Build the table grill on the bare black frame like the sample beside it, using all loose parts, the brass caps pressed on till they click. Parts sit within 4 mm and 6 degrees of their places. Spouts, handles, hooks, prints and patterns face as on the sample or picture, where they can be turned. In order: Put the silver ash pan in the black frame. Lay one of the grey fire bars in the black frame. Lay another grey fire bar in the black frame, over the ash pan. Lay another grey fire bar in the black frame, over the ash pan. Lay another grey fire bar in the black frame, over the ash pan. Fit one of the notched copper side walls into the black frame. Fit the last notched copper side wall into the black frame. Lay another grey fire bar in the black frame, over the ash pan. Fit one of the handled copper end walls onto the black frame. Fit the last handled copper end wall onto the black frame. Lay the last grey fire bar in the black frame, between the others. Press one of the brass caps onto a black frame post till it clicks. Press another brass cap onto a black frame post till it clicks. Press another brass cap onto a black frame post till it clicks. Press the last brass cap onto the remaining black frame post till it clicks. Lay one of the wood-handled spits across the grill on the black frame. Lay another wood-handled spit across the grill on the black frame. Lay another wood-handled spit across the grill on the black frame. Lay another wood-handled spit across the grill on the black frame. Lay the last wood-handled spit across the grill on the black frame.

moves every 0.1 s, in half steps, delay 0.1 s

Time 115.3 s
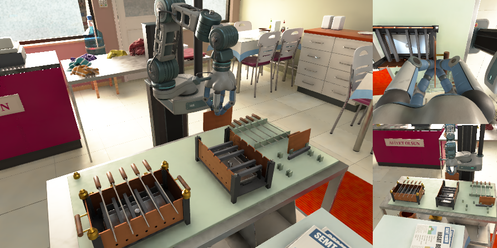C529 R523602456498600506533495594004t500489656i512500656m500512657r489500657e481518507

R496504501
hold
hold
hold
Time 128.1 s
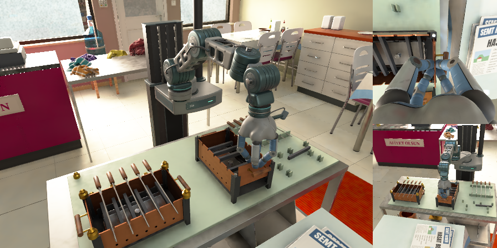C529 R549624401503600493467494406004t500489657i511500658m500512656r489500657e514545468

R499524502i475498483r522498486
R500510500i475498483r522498486
Ri475498483r522498486
Rt500513493i475498484m501479487r522498487
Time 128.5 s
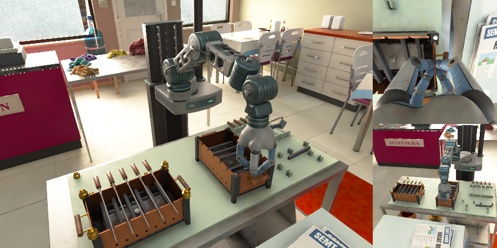C529 R549628401503600493467494406004t500489657i511500657m500512656r489500657e514546467

Ri475498483m501479487r522498486
Rt500510494i481499488m501484490r517499490
Rt500503498i493499496m500494497r506499497
R500502500t500499500i501500500m500501500r499500500
Rt500497500i503500500m500503500r497500500
Rt500495500i505500500m500505500r495500500
Rt500492500i509500499m500508500r492500500
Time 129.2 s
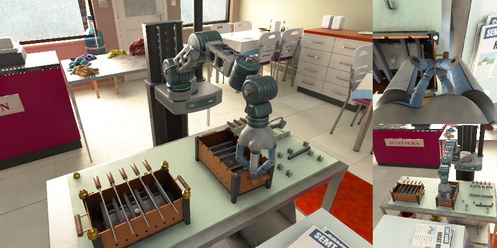C529 R549629401503600493467494406011t500485657i515500658m500515657r485500657e514546467

Rt500492500i509500499m500509500r492500500
Rt500496501i505500500m500504501r495500500
R500496500i501500500r499500500
R500488500
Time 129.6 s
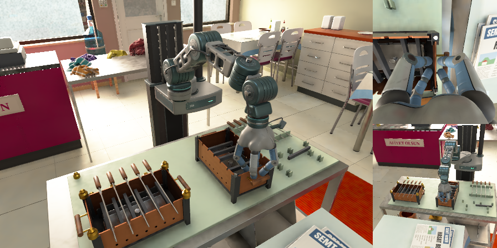C529 R549628401503600493467494406025t500478657i522500657m500522657r479500657e514546467

R500476500t500501500m500499500
R500460500
R500452500e496492505
R500458500e497496503
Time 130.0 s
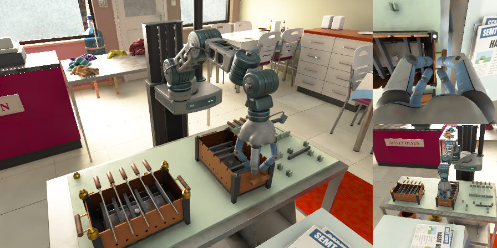C529 R549621401504600492467494406023t500479658i521500657m500521658r479500657e514544468

R499474502
R502488501
hold
hold
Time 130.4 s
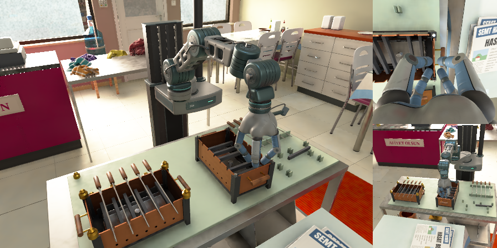C529 R549617401503600493467494406023t500479658i521500657m500521657r479500657e513543469

hold
Rt500499500r499500501
Rt500489504i514500504m500510504r485500505
Rt500466507i546500507m500534507r453500507
Rt500445503i583500493m500557503r417500492
Rt500444496i582500480m500560496r418500480
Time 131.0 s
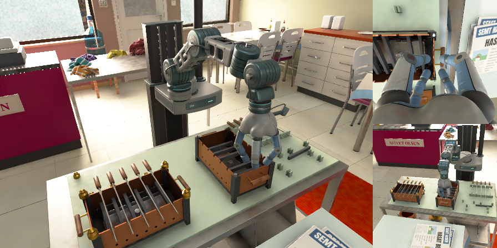C529 R549617401503600493467494406066t500456664i548500664m500541663r451500665e513543469

Rt500461493i554500479m500543493r446500479
Ri523500487
Ri511500492r487500490
Ri509500493r491500492
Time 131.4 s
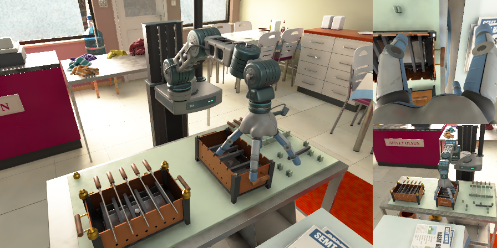C529 R549617401503600493467494406161t500408658i616500645m500592658r384500645e513543469

R501500503t500505500m500495500
R512502513502496501500t500512500i505500496m500488500r497500497
R526504524501490503500t500511500
R539508533501484503500t500511499m500490499
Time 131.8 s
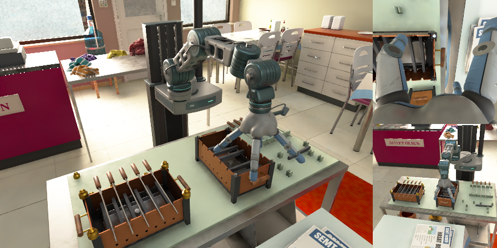C529 R551618402503600493469495405150t500416658i624500638m500585658r376500638e515543470

R546508539501480503500t500511499m500490499
R547508542501480503500t500511500m500489500
R549508542501480503500t500512500m500488500
R549510542502480501500t500513500m500488500
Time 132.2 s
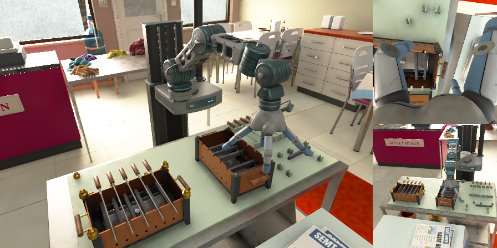C529 R560619411502600494482495402124t500429657i624500638m500573657r376500638e520541474

R547510542500480500500t500512500m500488500
R546508544501480503500t500512500m500488500
R549508542501480503500t500512500m500488500
R551510543502480501500t500512500m500488500
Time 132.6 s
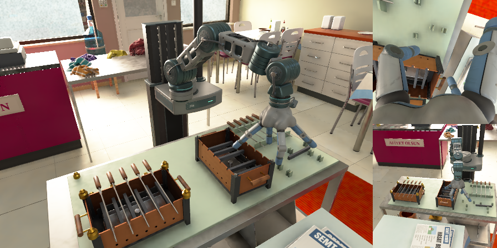C529 R571621420502600495498495400094t500445657i624500638m500558658r376500638e525540477

R547510542502480501500t500512500m500488500e521506514
R547508542502480501500t500512500m500488500e523508512
R547510542502480501500t500512500m500488500e525506513
R549510542502480501500t500512500m500488500e527506514
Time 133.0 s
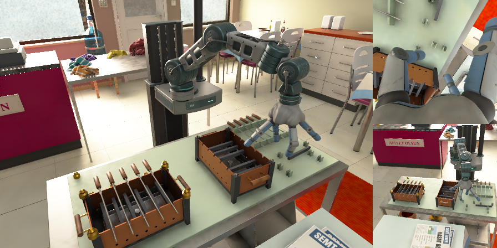C529 R581623429502600497513496401065t500461658i624500638m500544658r376500638e530541480

R549508542501480503500t500512500m500488500
R547508540501480503500t500505500m500487500
R549510542502480501500t500506500m500487500
R547510542502480501500t500505500m500488500
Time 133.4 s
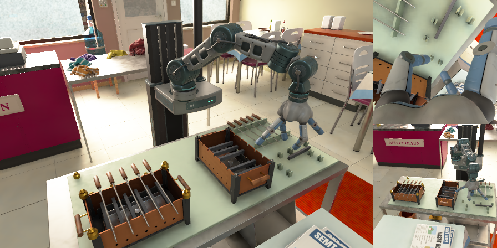C529 R593626439500600498530498404036t500473658i624500638m500528658r376500638e537543484

R547508542502480501500t500505500m500494500
R549508542502480501500t500503500
R549510542502480501500t500505498i499500501m500493497r501500501
R547514542502482501500t500503500i500500499m500498500r499500500
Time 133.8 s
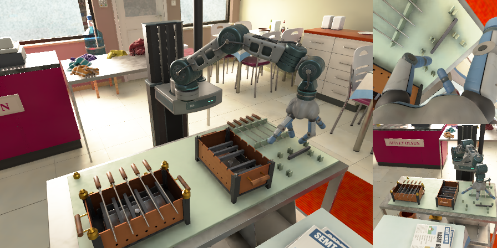C529 R602628447500600499542499409025t500478658i624500638m500522658r376500638e545545487

R542520538500482500500t500505498i499500501m500492497r502500502
R529530527500488500500t500508496i495500504m500487493r507500506
R516536514501492498500t500499501i501500500m500502501r500500499
R507528505r498500498
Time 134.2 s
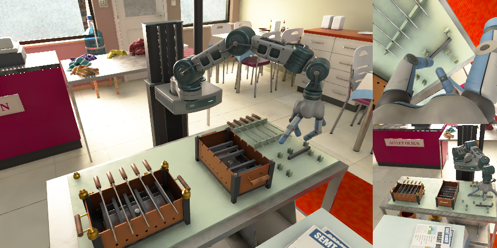C529 R610633455500600500552500414007t500486654i622500640m500511653r380500641e550548489

R502512501500500500500
hold
R500500500
hold
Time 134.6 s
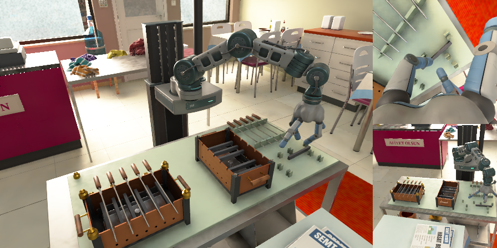C529 R610635455500600500552500415020t500481658i624500638m500519657r376500638e551549489

hold
R500514500
R500532500
R499552502e504526495
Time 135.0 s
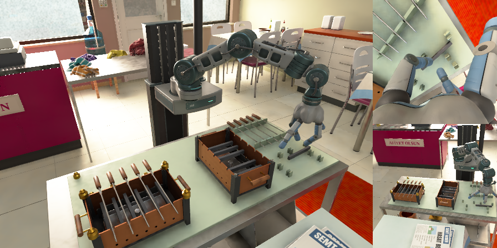C529 R610639455500600500552500415020t500481658i624500638m500519657r376500638e551550489

R501560503e506534494
R500552500
R501534498
R500516500
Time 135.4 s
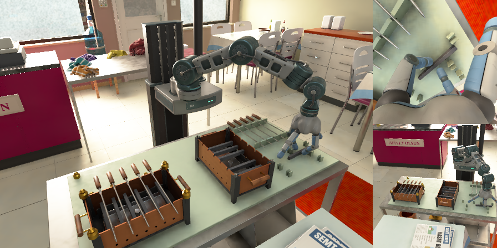C529 R610649455500600500552500415020t500481658i624500638m500519657r376500638e553556487

hold
hold
Rt500505500m500495500
hold
Rt500506500m500495500
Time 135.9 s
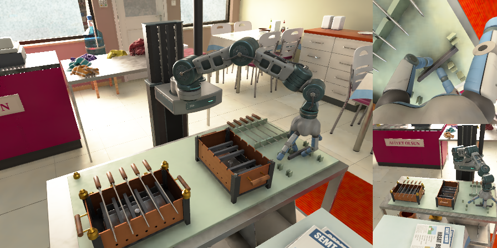C529 R610650455500600500552500415016t500483658i624500638m500517658r376500638e553556487

Rt500506500m500495500
Rt500506500m500495500
Rt500501499m500499499
Rt500506496i499500501m500491495r502500502
